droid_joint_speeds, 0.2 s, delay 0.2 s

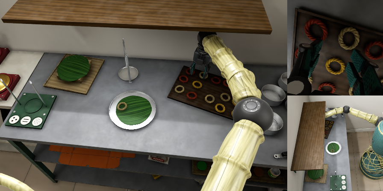R joints 100 30 66 50 -71 -81 37, 998 -351 64, 0 1 -100, -35 -94 -1, 60. Torso joints 517. Base. Camera 106 -189 958, 61 10 -78, 12 -99 -4

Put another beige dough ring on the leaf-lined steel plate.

[-0.03, -0.06, -0.02, -0.18, 0.02, -0.04, -0.14, 0.46, 0.000, 0.000, 0.000, 0.00]
